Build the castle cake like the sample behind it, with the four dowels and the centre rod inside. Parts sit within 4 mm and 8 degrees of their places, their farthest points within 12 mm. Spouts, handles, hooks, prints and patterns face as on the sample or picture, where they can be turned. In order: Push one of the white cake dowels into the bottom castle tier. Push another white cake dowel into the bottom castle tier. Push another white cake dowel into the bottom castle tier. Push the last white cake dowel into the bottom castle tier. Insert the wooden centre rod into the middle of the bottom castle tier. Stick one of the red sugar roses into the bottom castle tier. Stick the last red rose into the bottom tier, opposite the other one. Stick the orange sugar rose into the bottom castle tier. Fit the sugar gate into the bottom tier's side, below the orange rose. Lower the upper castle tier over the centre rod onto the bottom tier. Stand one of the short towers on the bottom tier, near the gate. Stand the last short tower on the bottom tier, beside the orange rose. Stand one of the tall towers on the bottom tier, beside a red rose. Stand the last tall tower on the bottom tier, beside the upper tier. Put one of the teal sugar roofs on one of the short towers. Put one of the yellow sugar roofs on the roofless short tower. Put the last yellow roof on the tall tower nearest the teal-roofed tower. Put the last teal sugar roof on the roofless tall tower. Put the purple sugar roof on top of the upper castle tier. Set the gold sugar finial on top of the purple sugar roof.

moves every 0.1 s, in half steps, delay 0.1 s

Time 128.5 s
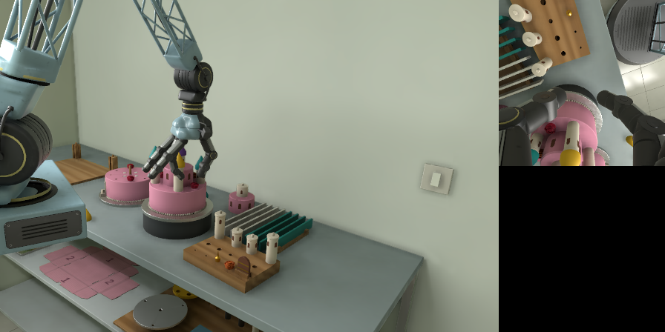C517 R467599534500600500412500453040t500467676i530625657m500531678r470624657e422444471

R558572443500504498500
R556576445
R554578448500504498500
R552580448500504500500
R553582450498504500500e574546513
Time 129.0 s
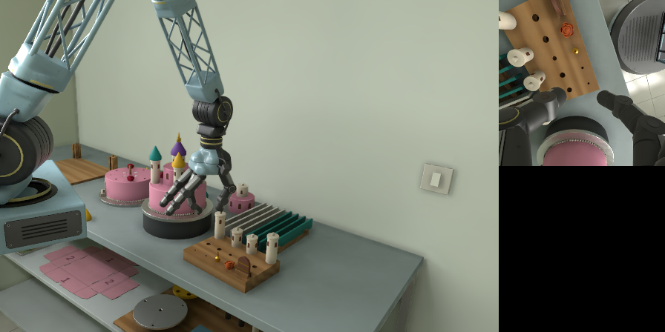C517 R480617520500600501410500456040t500467676i530625657m500531678r470624657e439451471

R553582452498504498500
R549576459
R540568465500502498500
R528552476
R514534487
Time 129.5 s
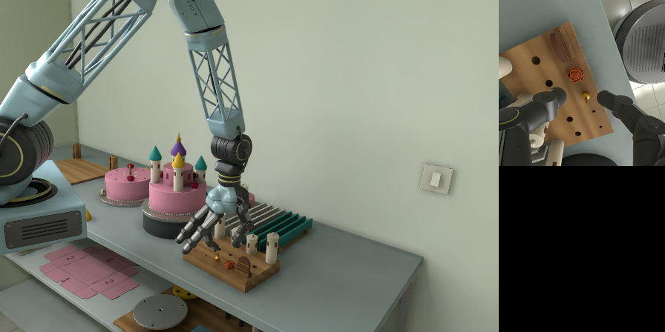C517 R494640507499600500409499459040t500467676i530625657m500531678r470624657e461467472

R505514497
hold
hold
R500500500
hold
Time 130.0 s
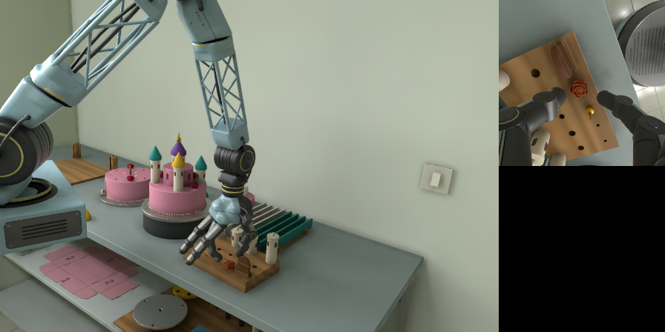C517 R495643506500600500409500459040t500467676i530625657m500531678r470624657e462468473

R500506502
R500512502
R502522502
R502528502t500503500m500498500
R500526502t500503499i500499500m500497499
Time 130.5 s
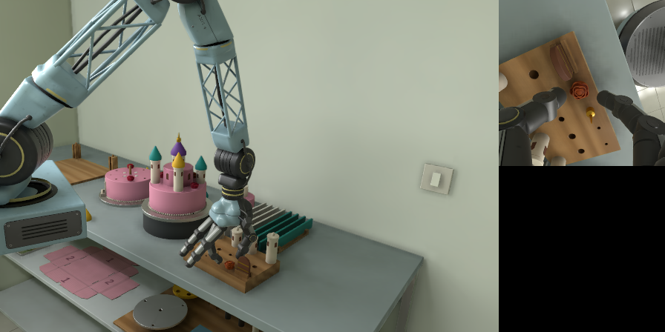C517 R496647506500600500409500459040t500467676i530625657m500530678r470624657e465471476

R500518500t500507498i500496504m500491498r500496504
R500508500t500502500i500501500m500499500r500501500
hold
Rt500498501m500503501
Rt500501500m500499500
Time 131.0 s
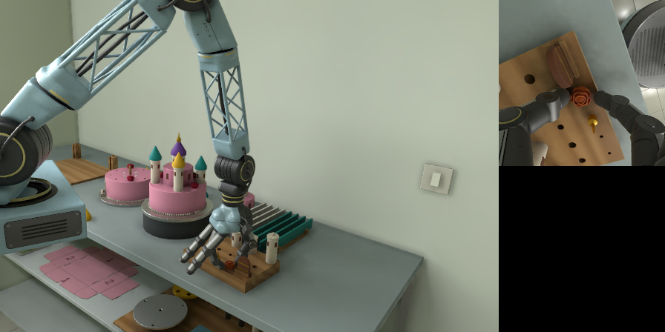C517 R496650506500600500409500459033t500471676i530624657m500527678r470624658e466472477

Rt500505500m500496500
hold
Rt500505500m500496500
Rt500505500m500496500
Rt500499500m500496500
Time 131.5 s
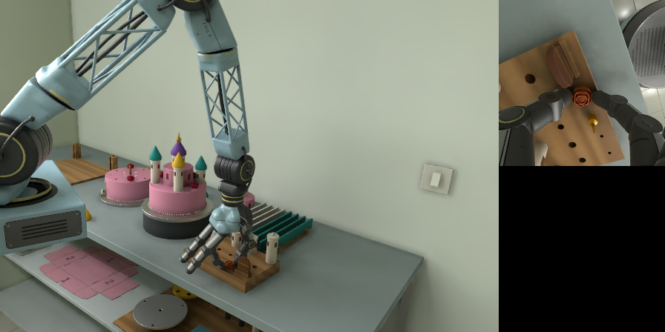C517 R496650506500600500409500459025t500475676i530625657m500523678r470624658e466472477

Rt500505498i500499501m500494498r500500499
Rt500513495i500493506m500483493r500497503
Rt500520492m500474488r500493506
Ri500492506m500475489r500492506
Ri500492506r500491507
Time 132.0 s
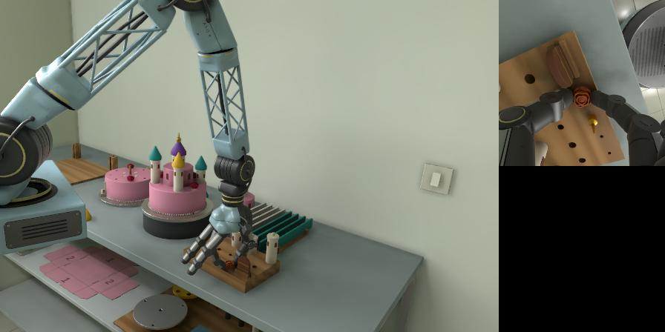C517 R496650506500600500409500459021t500477675i530619662m500521677r470619662e466472477

Ri500492506r500492506
Ri500492505m500475489r500492505
R498498500i500492505r500495503
R498486500i500492505r500496502
R500472500i500492505r500494503
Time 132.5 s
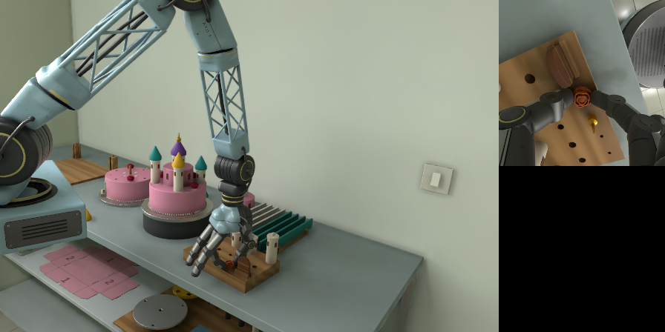C517 R496649506500600500409500459021t500477675i530606670m500521677r470607670e466472477

R498452500i500492505r500494504
R494436501i500493504r500493504
R480426512502498500500
R461424527500496500500m500474489r500499500e435446491
R445426538500494500500r500499500e425446503
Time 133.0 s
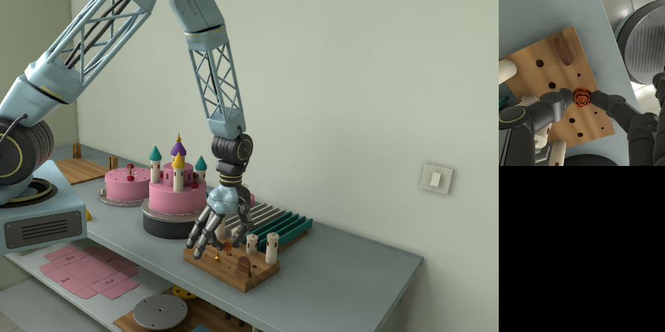C517 R493634508500600500409500458021t500477675i530598675m500521677r470599675e457463471

R437426548500492500500
R430428547498490502500i500499500r500497501
R429432550498488502500
R428436554500488502500i500499500r500497501
R426438558500488502500i500498501r500498501
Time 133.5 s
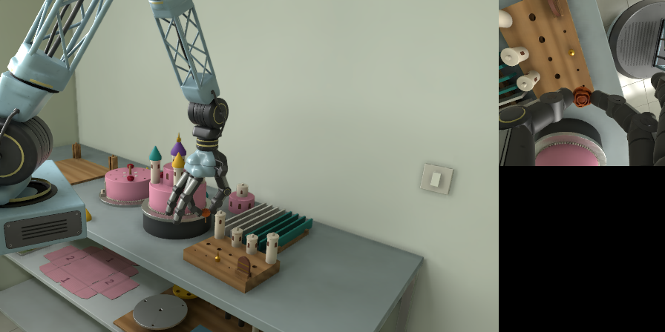C517 R475615521501600499413500450021t500477675i530596676m500521677r470596676e436450472

R426440558500486502500
R427444562500486502500
R426450565500486502500
R424454567500484502500
R423458569500482502500
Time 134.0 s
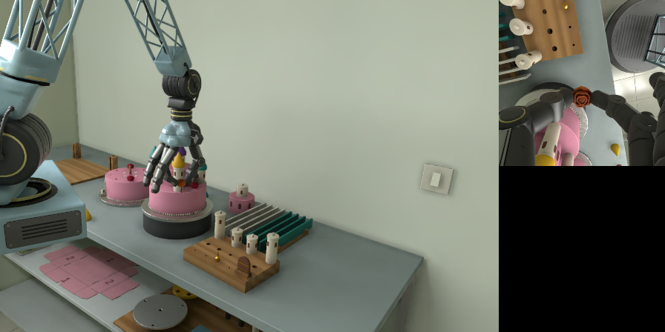C517 R454600537501600499420500440021t500477675i530594677m500521677r470595676e417442472

R423462573498482502500
R424470575498482502500
R424474577500482502500
R423482580500482502500
R423488582500480502500
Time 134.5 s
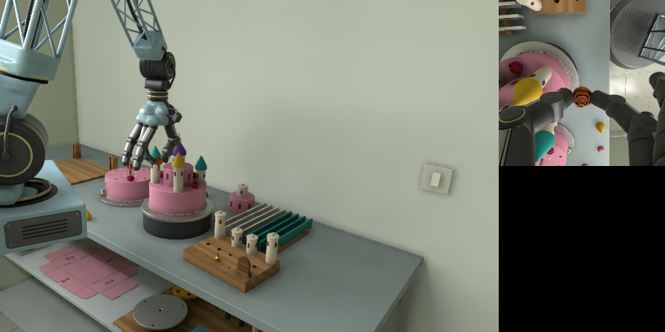C517 R433591557500600498431499427021t500477675i530594677m500521677r470595676e410441477

R425496583500480502500
R427500583500480502500
R428504585500480500500
R428510587500480500500
R430516586500480502500e518532576
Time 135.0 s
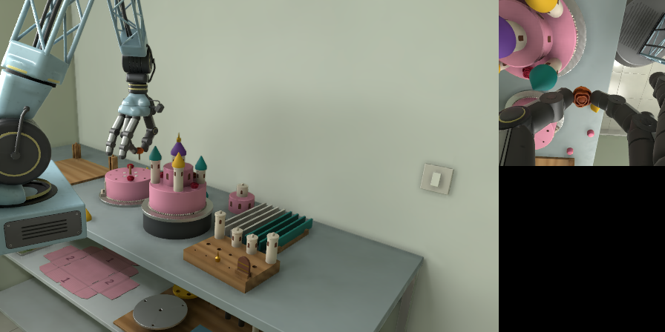C517 R411591582501600497448498415021t500477675i530594677m500521677r470595676e417447495

R432520586500482502500
R434524585502482500500
R438528586502482500500
R440532586502484500500
R440536586500484500500
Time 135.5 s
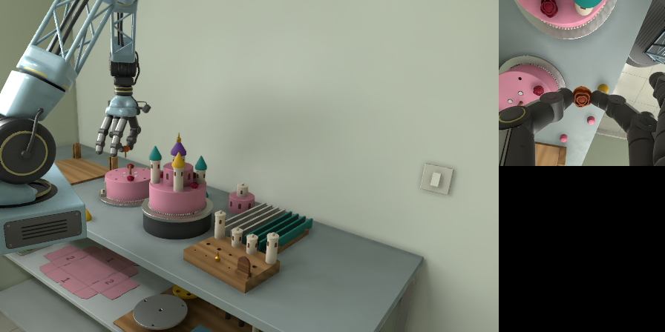C517 R395597603501600496462497408021t500477675i530594677m500521677r470595676e420456513

R440542586500484500500
R446546585502486500500
R448548584502486502500
R450548584502488502500
R452554584502488500500
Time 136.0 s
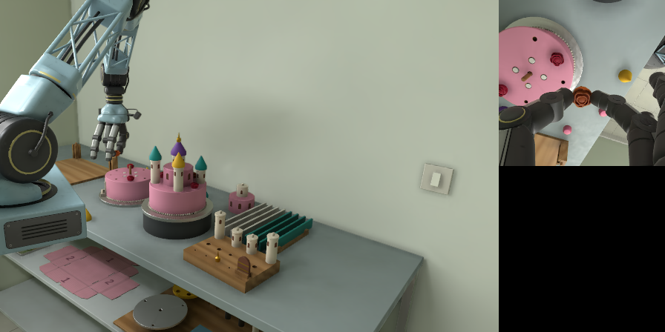C517 R379610628501600495476496403021t500477675i530594677m500521677r470595676e418477543

R454556583502490500500
R458556574502492500500
R466554564502492500500
R480544541
R492530520
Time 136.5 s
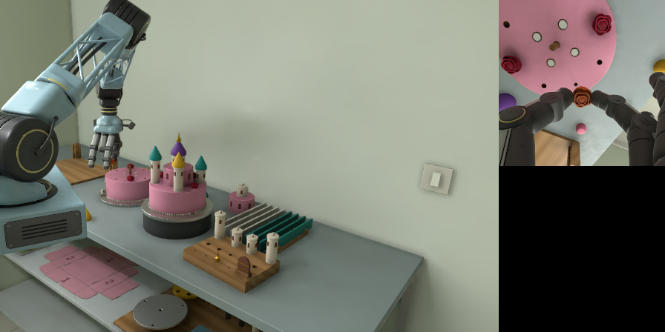C517 R369624646502600495483495402021t500477675i530594677m500521677r470595676e412494558

R501512506
R500502500
hold
R500500498502500500500
R502498498
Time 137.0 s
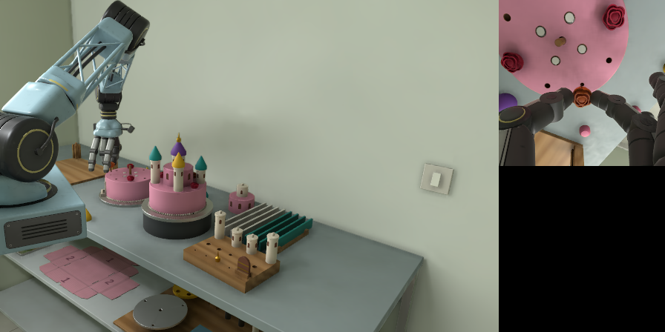C517 R368627647502600496483496401021t500477675i530594677m500521677r470595676e410497561

hold
hold
hold
R500506498500498502500
R500510498
R500512498
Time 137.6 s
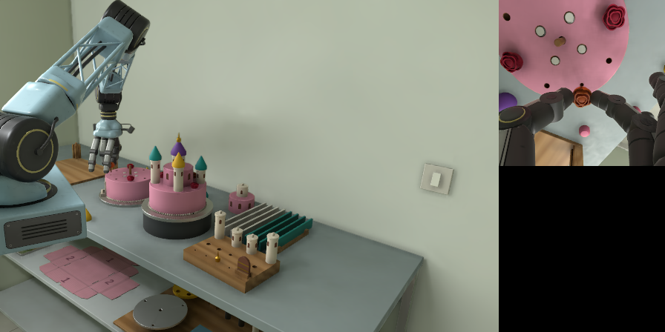C517 R368627647501600497484497401021t500477675i530594677m500521677r470595676e411497560

R500512498
R500512498
R502512500
R500508500
hold
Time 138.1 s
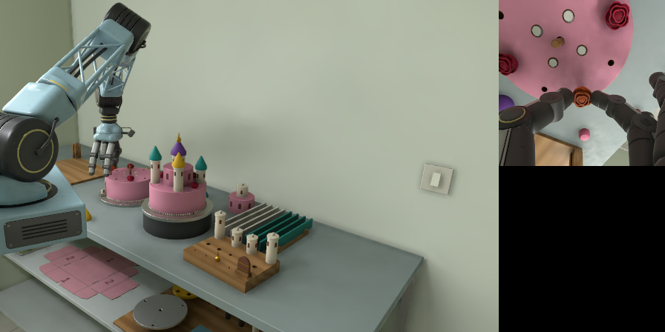C517 R368631647501600497484497401021t500477675i530594677m500521677r470595676e411499562

hold
hold
R500510500
R500520500
R500526500
R500524500
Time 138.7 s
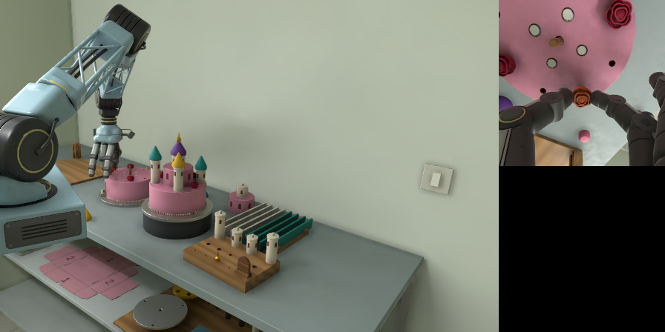C517 R368634647501600497484497401021t500477675i530594677m500521677r470595676e411501563

R502514500
R502508500
Rm500472488
hold
Rt500513496m500478492
R502506500t500505499m500492498
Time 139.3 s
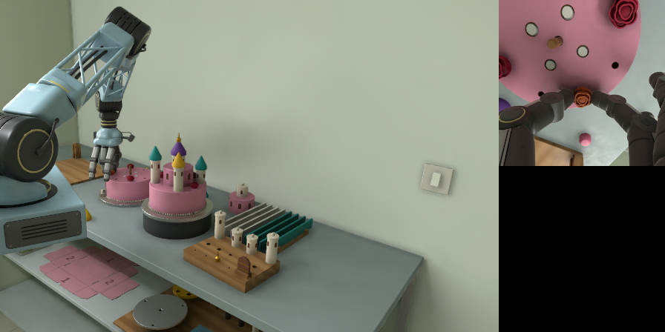C517 R368635647501600497484498401020t500478675i530594677m500521677r470595676e411501563

R502504500t500499500m500500501
Rm500500499
Rt500499500m500500499
Rt500498500m500500499
R500502498t500496500m500501499
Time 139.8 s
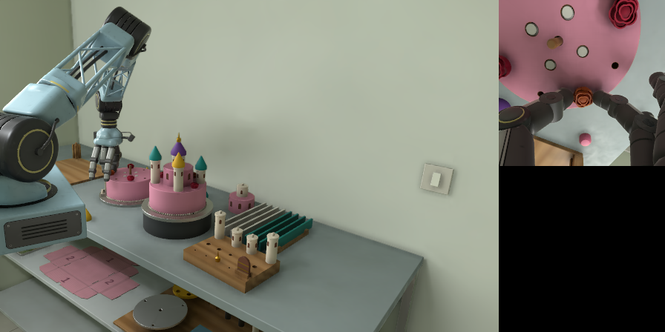C517 R368635647501600497484497401024t500477674i530594677m500524678r470595676e411501563

Rt500491501i500510495m500505500r500510495
Rt500489501i500517491m500506500r500517491
R502502500t500488502i500517490m500505501r500520488
R502500500t500489502i500516489r500516489
R502490500t500491502i500513490r500513490
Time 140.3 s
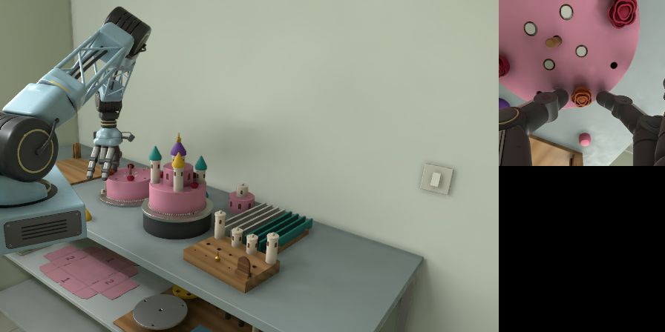C517 R368635647501600497484497401039t500468675i530612667m500530678r470614665e411501563

R502476500t500490502i500512491m500503500r500510492
R502454498t500493500m500506500
R504436491t500498500i500504496
R516428470500506500500t500501499
R528424449500512500500i500501499r500501499
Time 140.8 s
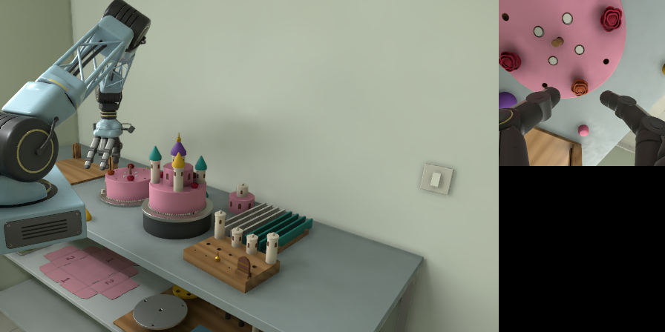C517 R369624646501600497484497401053t500459676i530623658m500535678r470624658e411496560

R539424435500514500500t500502500
R542426428498518500500
R546430425498520500500
R547432423498522500500
R551436422498522500500
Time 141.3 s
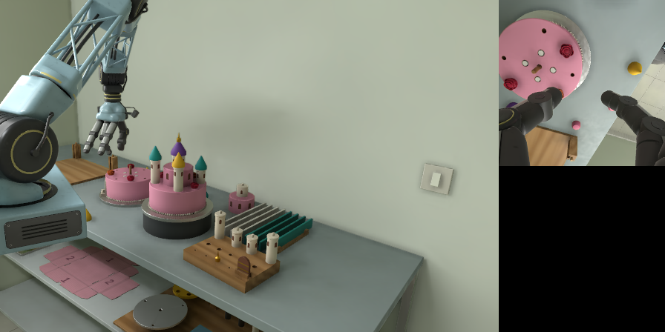C517 R380605628501600498468498405052t500461676i530625657m500536678r470625657e417475541

R553440421498524500500
R555446419498528500500e498434411
R558452414498530500500e491438408
R560458414498532500500e489444408
R564464413498532500500
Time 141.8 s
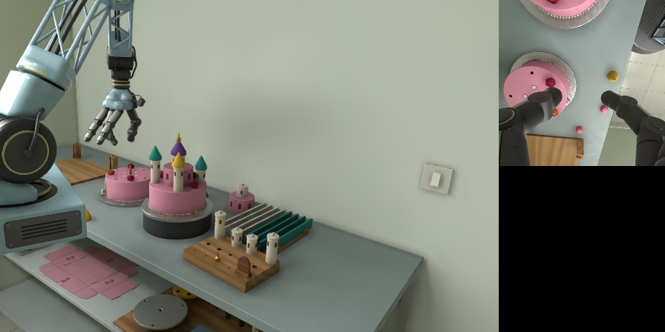C517 R396589604500600498443498418052t500461676i530625657m500536678r470625657e416454511

R565472413498534500500
R567480412498536500500
R570488414500536500500
R570496416500538500500
R570504416498538500500
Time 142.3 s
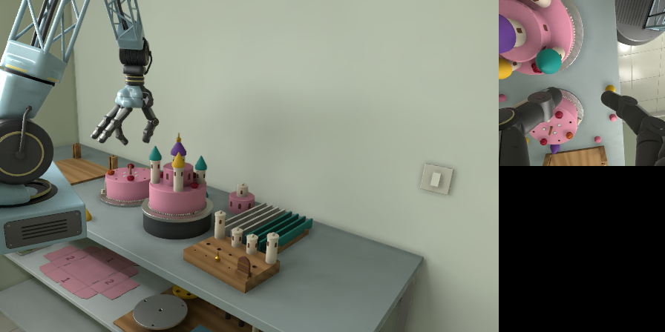C517 R412584583499600499421499438052t500461676i530625657m500536678r470625657e411445493

R571514418498538500500
R571522420498538498500
R571528420500538498500
R571532422500538500500
R574534423500536500500
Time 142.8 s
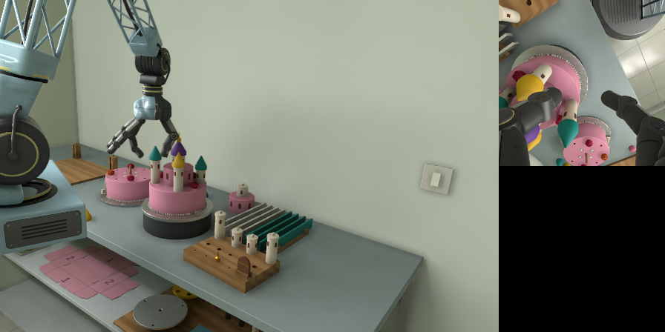C517 R431590561498600499404498471052t500461676i530625657m500536678r470625657e407441481

R574536425500536498500
R574536425500536498500
R575536427498536498500
R577538429498534498500
R575540431500534498500
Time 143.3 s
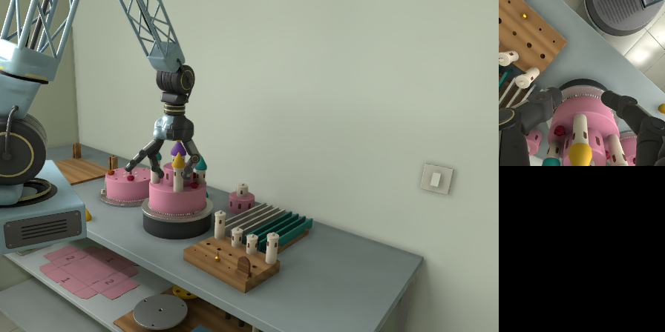C517 R454601539498600500400498507052t500461676i530625657m500536678r470625657e415442477

R575540431500534498500
R578540433500532498500
R580542434500530498500
R578544435500530498500
R579544437500530498500
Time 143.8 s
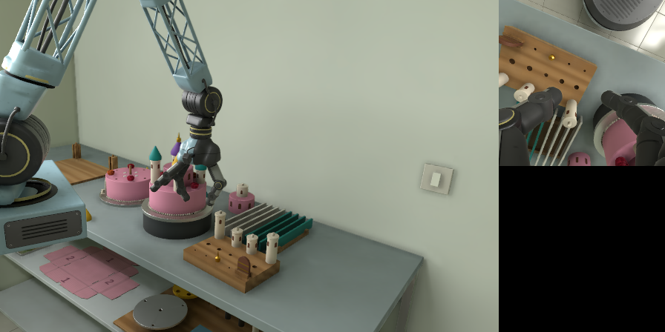C517 R475612521498600500407498537052t500461676i530625657m500536678r470625657e429447475

R579544438500528498500
R581544440498526498500
R582546442498524498500
R580548444500522498500e561536499
R573548448499518496500e559536498
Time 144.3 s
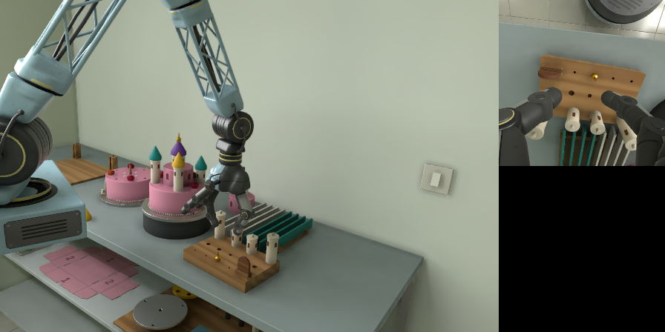C517 R494623506498600500418499557052t500461676i530625657m500536678r470625657e443454473

R562546456499514496500e554536497
R543538471500510498500e541530500
R523528485
R507514496
hold
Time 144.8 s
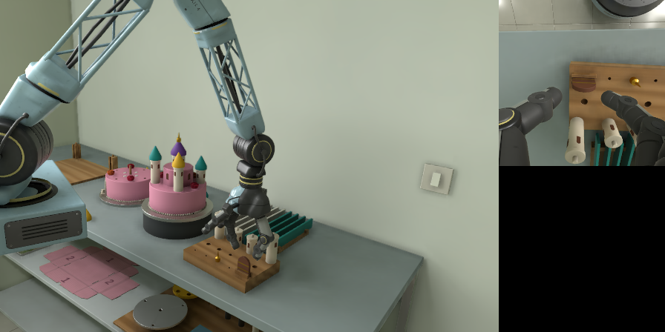C517 R507634497499600500423500564052t500461676i530625657m500536678r470625657e457463472

hold
hold
R496504503
R495510505500502500500
R495522507
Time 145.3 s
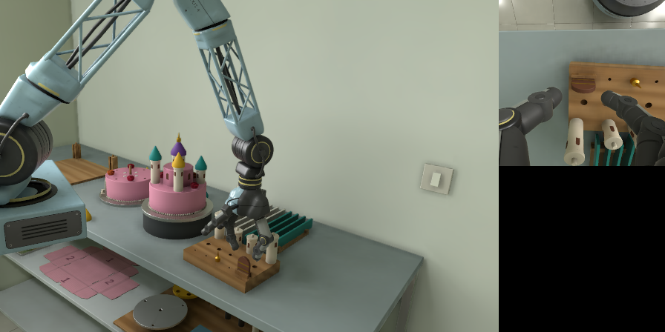C517 R506635498500600500423500564052t500461676i530625657m500536678r470625657e457463473

R497532505
R498538502
R500538500t500502500m500498500
R500528500m500497500
R500518500t500506499i500496504m500491498r500496504
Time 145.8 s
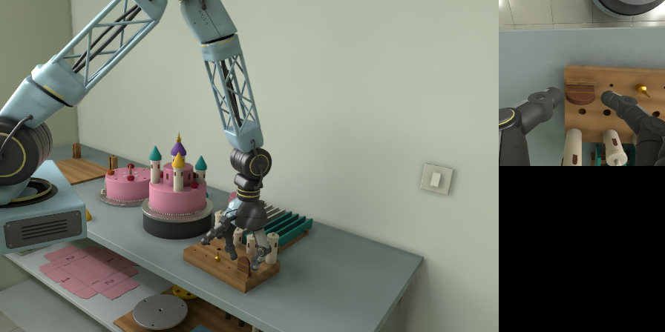C517 R506643499499600500424500565050t500462676i530625657m500536678r470625657e462468476

R500508500t500501500i500500499m500499500r500500499
Rt500501500i500501499r500501499
Ri500502498r500502498
Rt500501500m500499500
Rt500505500m500496500
hold
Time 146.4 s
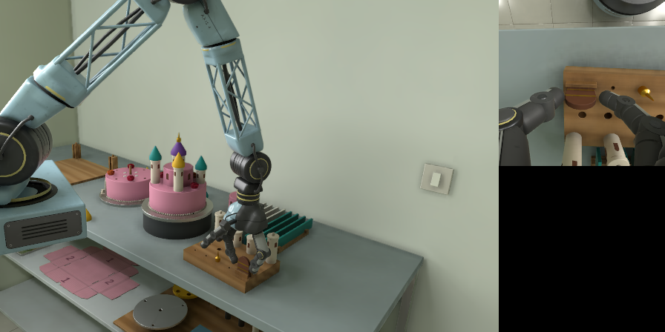C517 R506645499500600500424500565045t500465676i530625657m500533678r470625657e464470477

Rt500505500m500496500
Rt500503499m500496499
Rt500510497i500494505m500483495r500494505
Rt500518494i500493506m500472490r500493506
Rt500518494i500493506m500472490r500493506
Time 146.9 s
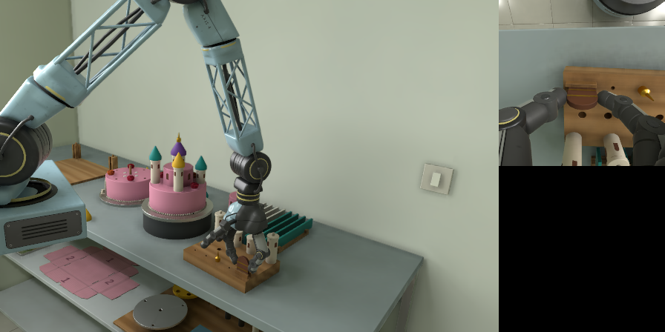C517 R506645499500600500424500565037t500469676i530624657m500529678r470624657e464470477

Rt500518494i500492506r500492506
Rt500517495i500492506m500475491r500492506
Rt500516495i500492506m500476492r500492506
R500498500t500515496i500492505m500477493r500492505
R498486500i500492505m500478493r500492505
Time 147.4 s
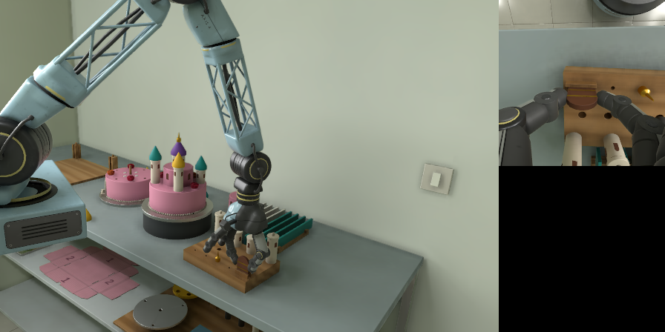C517 R506645499500600500424500565035t500470675i530612667m500528677r470612667e464470477

R498472500t500514496i500492505r500492505
R496452501i500492505m500479493r500492505
R489438506t500513496i500493504r500493504
R469428519502502500500i500496502m500480493r500496502
R447426531502504498500m500480494
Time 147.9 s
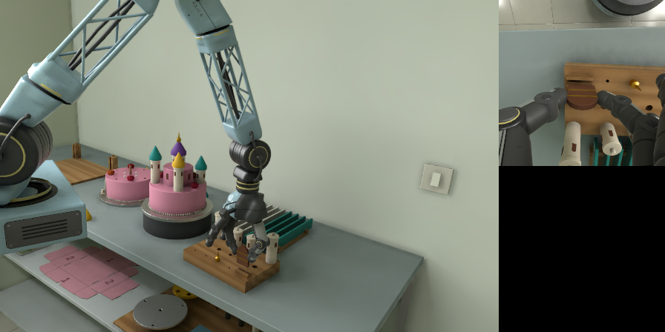C517 R505636499500600500424500565035t500470675i530600674m500528678r470600674e457464474

R431426543502504498500t500512497i500498500r500498500
R426430548502504500500
R424434549502506500500i500497501r500497501
R424436549502506500500
R421440553502506500500i500498501m500481494r500498501
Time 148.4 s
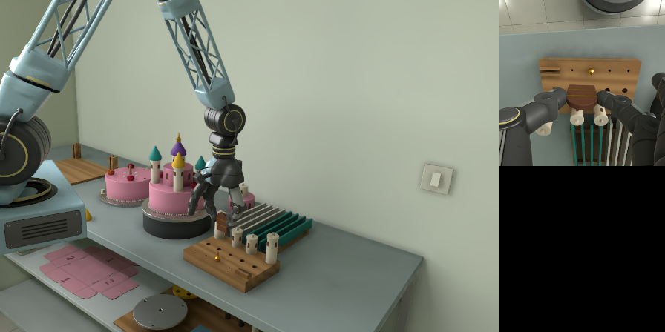C517 R485614511503600502427501569036t500469675i530596675m500528678r470596675e429447475

R420444556502508500500m500482494
R418448558502508500500t500512497
R419452562504508499500
R417458562504508499500
R417464564504508499500
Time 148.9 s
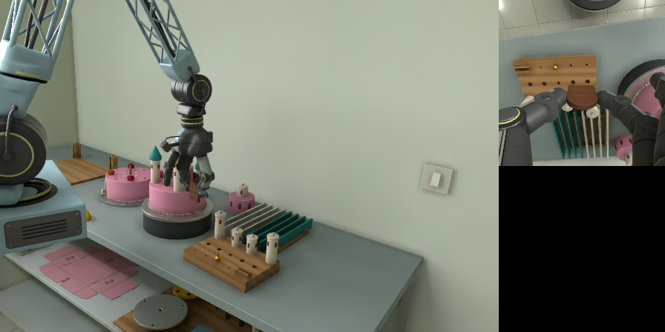C517 R465601525505600503432501573036t500469676i530595676m500528678r470595676e410441474

R416468567504510499500
R417472571504510499500
R417476573504510497500
R418482575504510497500
R418486575504510497500
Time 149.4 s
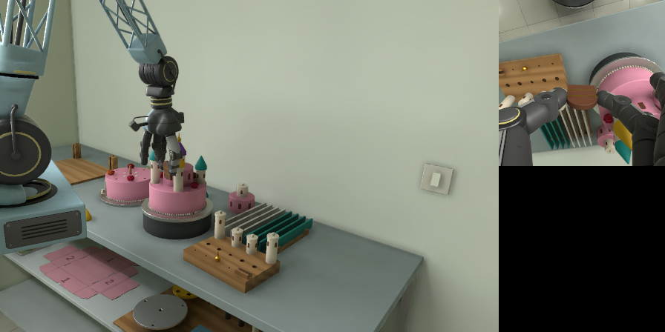C517 R441592546509599506440501580036t500469676i530595676m500528678r470595676e395438474

R418490575504510497500
R418494576505510497500
R418498578505510497500
R421502580504510497500
R421504582504510497500
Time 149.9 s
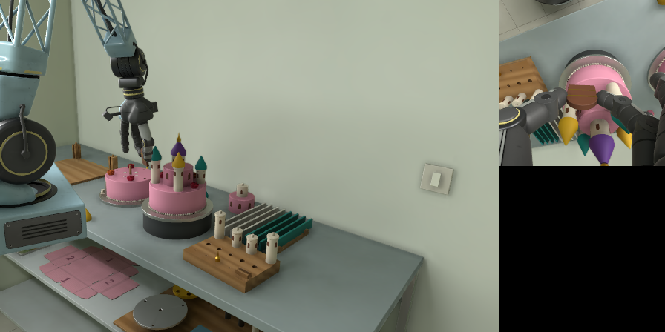C517 R420590564513599507447501585036t500469676i530595676m500528678r470595676e394439480

R423508582504512497500
R423510582505512497500
R425512583505510497500
R425514583504508497500e485526577
R428516585504508497500
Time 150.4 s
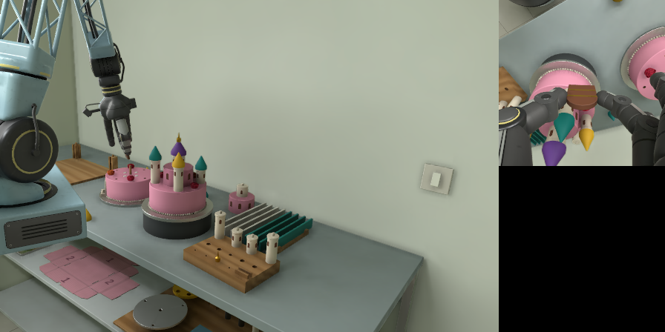C517 R398593589518598508457500590036t500469676i530595676m500528678r470595676e393445502

R428520587504510497500
R432522586504510497500
R434526585503508495500
R434530585503506495500
R436536583504506497500
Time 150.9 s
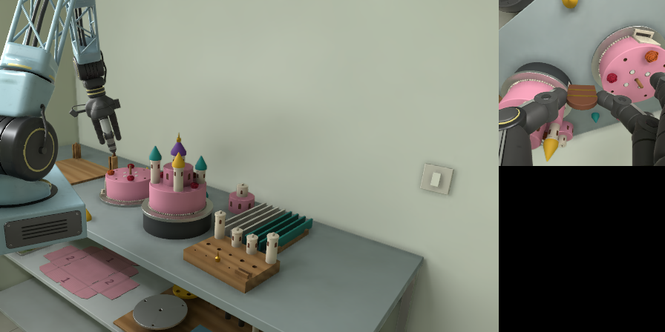C517 R381598610522597508465500594036t500469676i530595676m500528678r470595676e388453521

R442544584504508497500
R443550581504506497500
R447560577504504497500
R452568571504504497500
R460574564502504500500
